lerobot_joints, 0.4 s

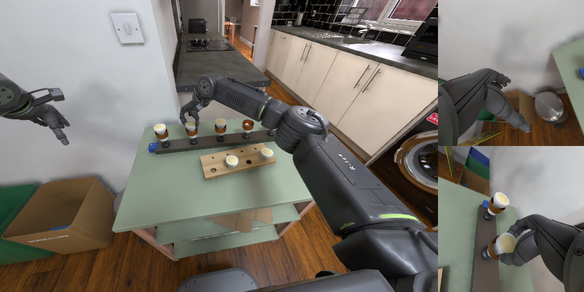R joints 88 12 -80 58 90 -60 -12, 648 29 126, 0 0 -100, 57 82 0, 39, tips 13 14 104, 20 65 105, 5 65 105, -9 36 47, -18 35 43. L joints 143 66 -132 106 77 -75 66, 527 381 222, 0 0 -100, -88 -48 0, 81, tips 13 10 103, 18 -89 104, 3 -90 105, -11 -90 102, -24 -88 86. Torso joints 598. Base. Head -9 44. Camera 135 -11 491, 70 -11 -70, -15 -99 0
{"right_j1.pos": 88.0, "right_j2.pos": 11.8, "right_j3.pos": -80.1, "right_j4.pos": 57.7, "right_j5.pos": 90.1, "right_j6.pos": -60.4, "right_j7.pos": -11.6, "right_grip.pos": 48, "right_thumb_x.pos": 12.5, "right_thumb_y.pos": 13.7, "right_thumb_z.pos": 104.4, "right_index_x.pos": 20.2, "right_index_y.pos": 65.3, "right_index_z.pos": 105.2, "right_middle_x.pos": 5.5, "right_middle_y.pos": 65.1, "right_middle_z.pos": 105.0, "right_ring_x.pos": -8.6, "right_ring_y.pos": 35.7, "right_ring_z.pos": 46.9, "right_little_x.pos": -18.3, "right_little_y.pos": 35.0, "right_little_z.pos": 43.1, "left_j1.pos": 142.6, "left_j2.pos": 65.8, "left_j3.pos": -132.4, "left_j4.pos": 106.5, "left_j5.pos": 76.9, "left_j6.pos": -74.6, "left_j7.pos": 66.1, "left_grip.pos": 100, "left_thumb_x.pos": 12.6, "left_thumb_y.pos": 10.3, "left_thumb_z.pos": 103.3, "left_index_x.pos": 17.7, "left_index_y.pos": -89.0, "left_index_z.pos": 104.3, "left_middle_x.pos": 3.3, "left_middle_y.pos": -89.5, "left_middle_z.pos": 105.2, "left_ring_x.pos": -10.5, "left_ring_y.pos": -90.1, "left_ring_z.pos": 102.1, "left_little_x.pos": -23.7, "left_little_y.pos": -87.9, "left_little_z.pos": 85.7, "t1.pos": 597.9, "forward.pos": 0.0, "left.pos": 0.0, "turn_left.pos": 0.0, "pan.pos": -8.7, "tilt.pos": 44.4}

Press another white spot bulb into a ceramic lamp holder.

{"right_j1.pos": 86.8, "right_j2.pos": 11.6, "right_j3.pos": -80.2, "right_j4.pos": 57.2, "right_j5.pos": 89.7, "right_j6.pos": -59.6, "right_j7.pos": -12.2, "right_grip.pos": 30, "right_thumb_x.pos": 15.0, "right_thumb_y.pos": 43.6, "right_thumb_z.pos": 95.3, "right_index_x.pos": 18.3, "right_index_y.pos": 48.7, "right_index_z.pos": 101.3, "right_middle_x.pos": 5.2, "right_middle_y.pos": 49.3, "right_middle_z.pos": 100.1, "right_ring_x.pos": -8.7, "right_ring_y.pos": 35.9, "right_ring_z.pos": 46.6, "right_little_x.pos": -18.0, "right_little_y.pos": 35.0, "right_little_z.pos": 43.2, "left_j1.pos": 142.3, "left_j2.pos": 65.5, "left_j3.pos": -132.4, "left_j4.pos": 106.0, "left_j5.pos": 77.0, "left_j6.pos": -74.3, "left_j7.pos": 66.0, "left_grip.pos": 100, "left_thumb_x.pos": 12.6, "left_thumb_y.pos": 10.3, "left_thumb_z.pos": 103.3, "left_index_x.pos": 17.7, "left_index_y.pos": -89.0, "left_index_z.pos": 104.3, "left_middle_x.pos": 3.3, "left_middle_y.pos": -89.5, "left_middle_z.pos": 105.2, "left_ring_x.pos": -10.5, "left_ring_y.pos": -90.1, "left_ring_z.pos": 102.1, "left_little_x.pos": -23.7, "left_little_y.pos": -87.9, "left_little_z.pos": 85.7, "t1.pos": 597.6, "forward.pos": -0.1, "left.pos": 0.0, "turn_left.pos": 0.0, "pan.pos": -8.8, "tilt.pos": 44.5}
